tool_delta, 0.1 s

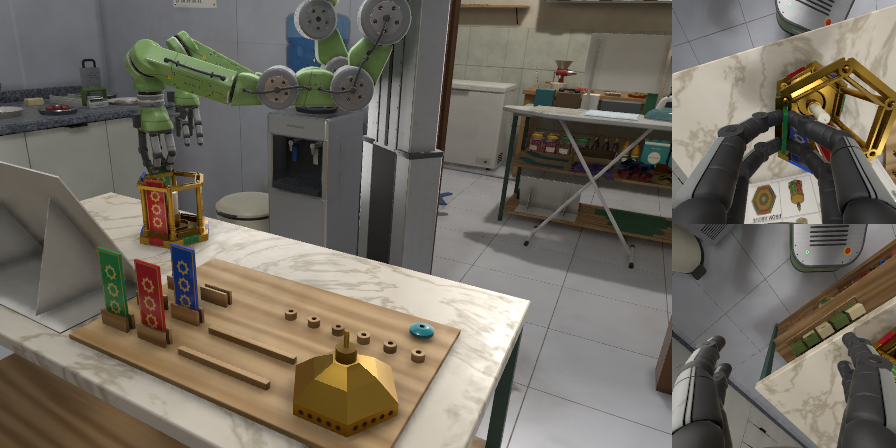R -432 314 1536, 0 100 0, 43 0 -90, 126, tips 18 -74 147, 18 74 147, -18 74 147, -18 -74 147. L -428 332 1240, 2 100 1, 69 -1 -72, 0, tips 18 9 146, 18 -7 146, -18 -7 146, -18 8 146. Base. Camera 1315, 1 35 94, 100 -3 0

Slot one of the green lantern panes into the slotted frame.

R500500500500500500500 L500500499t500501500i500499500m500499500r500501500 B500500500
